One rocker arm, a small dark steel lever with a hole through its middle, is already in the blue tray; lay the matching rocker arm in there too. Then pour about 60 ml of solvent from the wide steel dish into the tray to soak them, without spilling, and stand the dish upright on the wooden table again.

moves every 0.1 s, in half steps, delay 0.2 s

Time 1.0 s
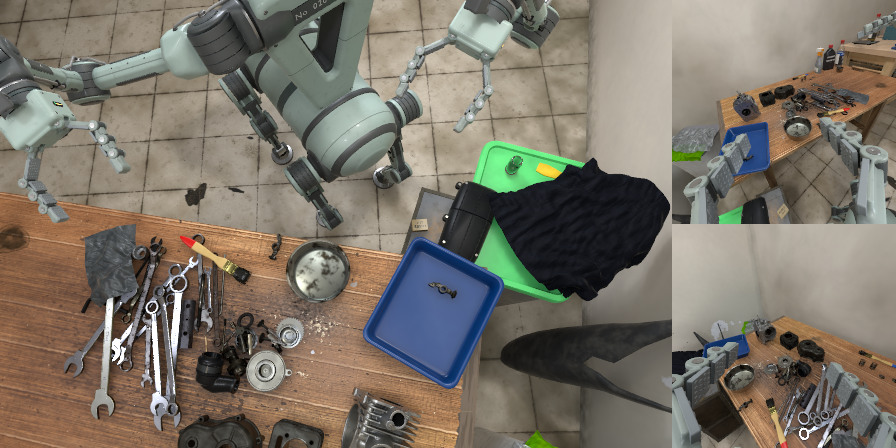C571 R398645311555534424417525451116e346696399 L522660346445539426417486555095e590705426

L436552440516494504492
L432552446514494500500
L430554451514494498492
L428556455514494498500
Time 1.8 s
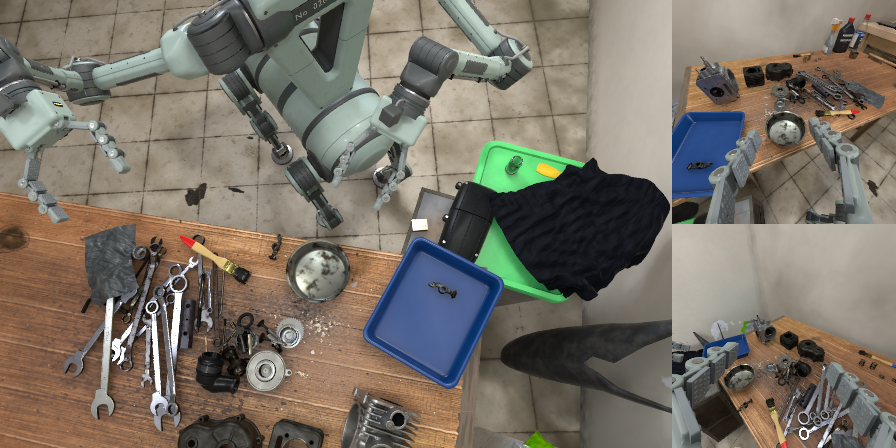C571 R397645311555534424417525451116e345696399 L492683323451555432413476544069e573706403

L420560477504494490491
L420562483502496488500
L420564487500496488491
L422564489498496488500
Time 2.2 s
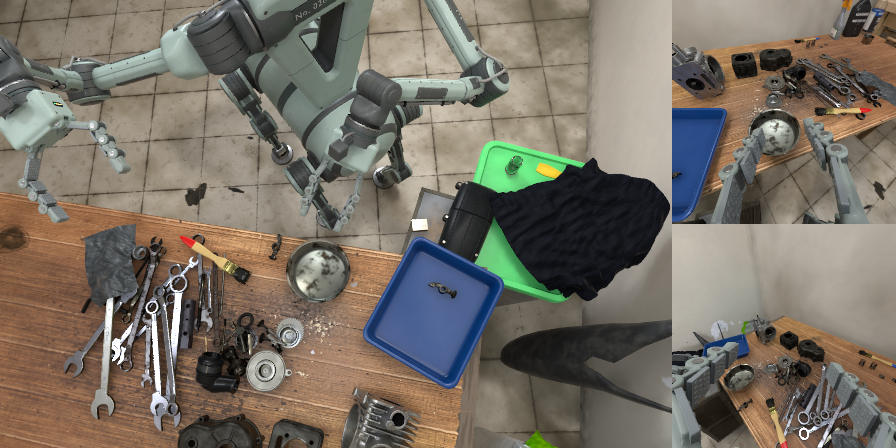C571 R397645311555534424417525451116e345696399 L474697318458561433410482539055e560708394

L422562491496496486492
L424560495494498484500
L430556499494498486497e456486474
L446544498494498490500e476466474
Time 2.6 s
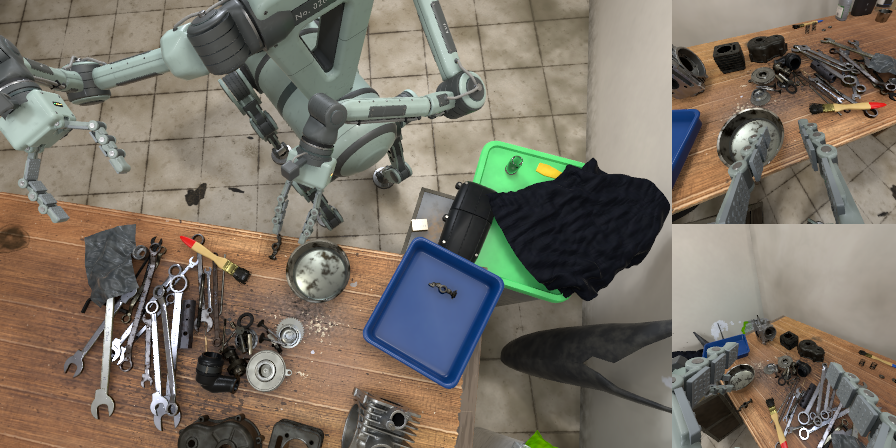C571 R397645311555534424417525451116e345696399 L457711316467563430407493537042e547710388

L466528498496500492500e490460478
L482516500e496472486
Le500488496
L500500500500500500500
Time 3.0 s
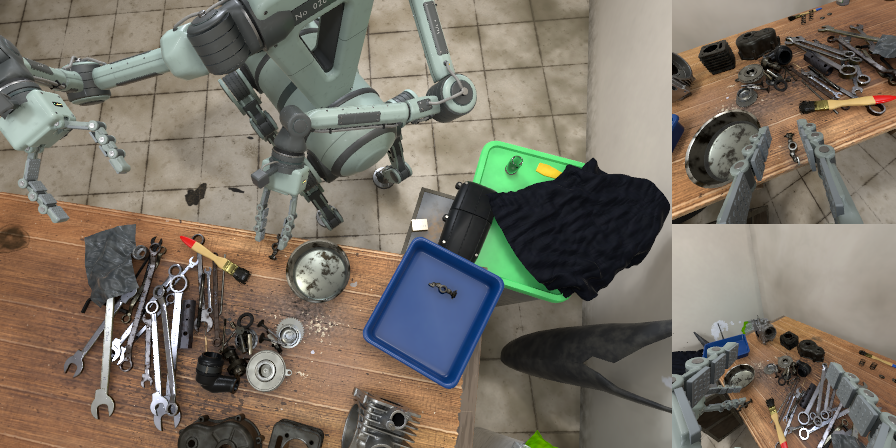C571 R397645311555534424417525451116e345696399 L448718316472563428407500536040e544703384

hold
hold
L500506500
L500514500500500500503
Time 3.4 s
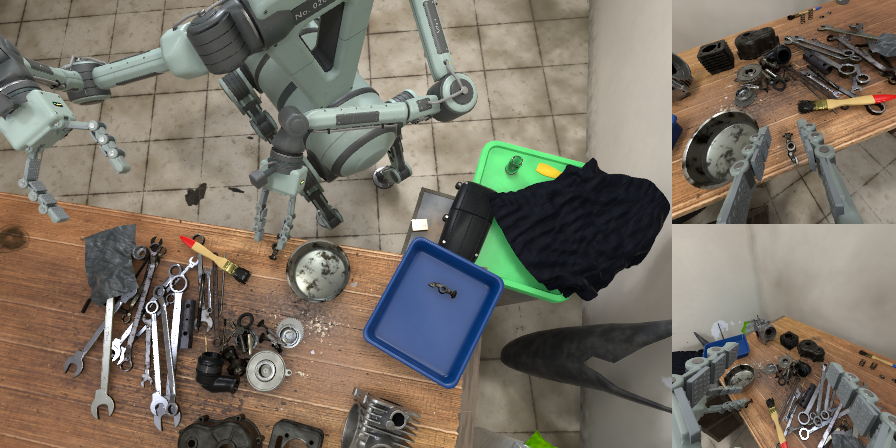C571 R397645311555534424417525450116e346696400 L448718316472563428407500536040e544703384

L500528500
L500542502
L500546502
L498540500
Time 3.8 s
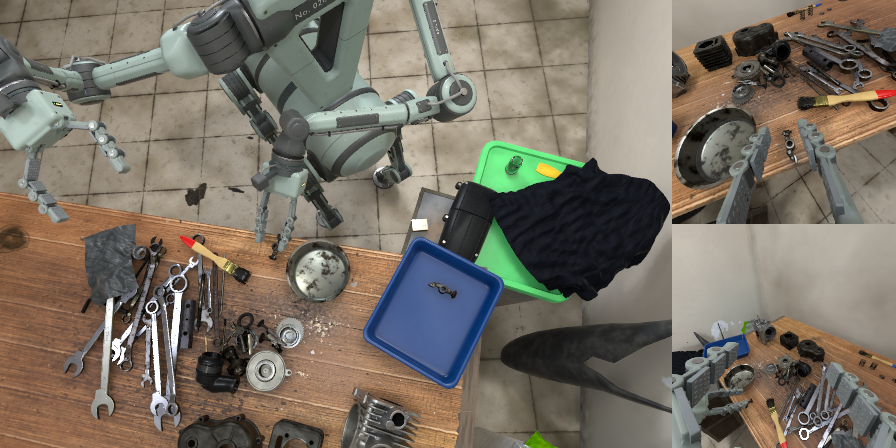C571 R397645311555534424417525450116e346696399 L448724316472563427407500536043e544706385

L498532500
L500524500
L502516500
L500506500
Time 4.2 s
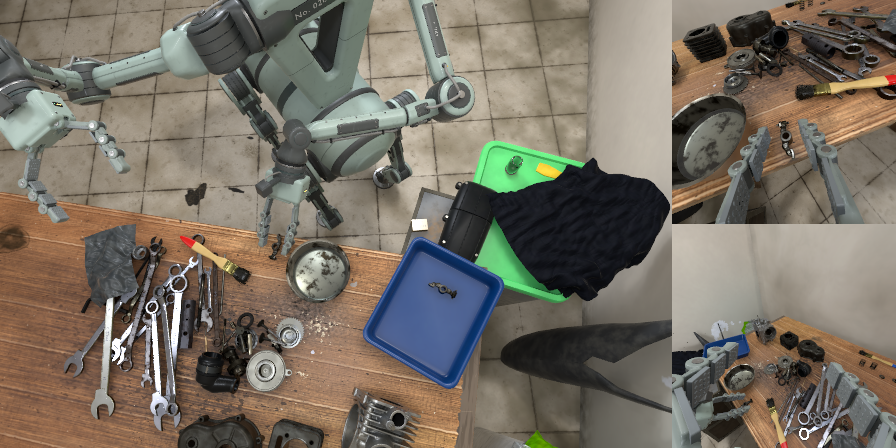C571 R397645311555534424417525450116e346696399 L448731316472563427407500536043e544709387

hold
L500500500500500500460
L500500500500500500460
L500500500500500500460
L500500500500500500460
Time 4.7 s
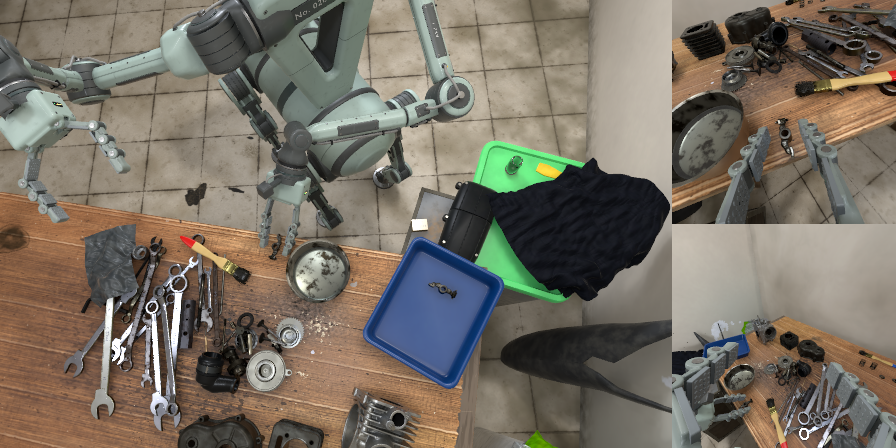C571 R398645311555534424417525450116e346696399 L448732316472563427407500536043e544710387

hold
hold
hold
hold
